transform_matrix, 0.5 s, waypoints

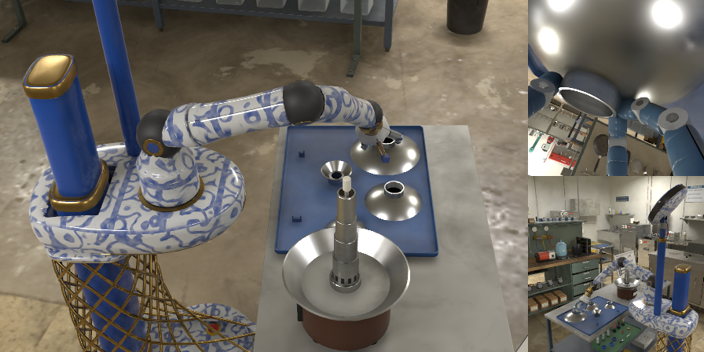R 560 357 839, 11 63 -77, -99 16 -1, 36, tips 0 -62 146, 7 5 145, -6 5 146. Base. Camera 479 -1330 2123, -11 76 -64, 99 9 -6
matrix: -0.121 -0.986 0.112 0.560 -0.757 0.164 0.633 0.357 -0.642 -0.008 -0.766 0.839; gripper: 0.036; thumb: 0.000 -0.062 0.146; index: 0.007 0.005 0.145; middle: -0.006 0.005 0.146
base: 0.000 0.000 0.000

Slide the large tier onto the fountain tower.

matrix: -0.117 -0.987 0.112 0.560 -0.777 0.161 0.609 0.357 -0.619 -0.015 -0.785 0.893; gripper: 0.021; thumb: 0.000 -0.049 0.147; index: 0.004 -0.002 0.142; middle: 0.001 -0.004 0.140
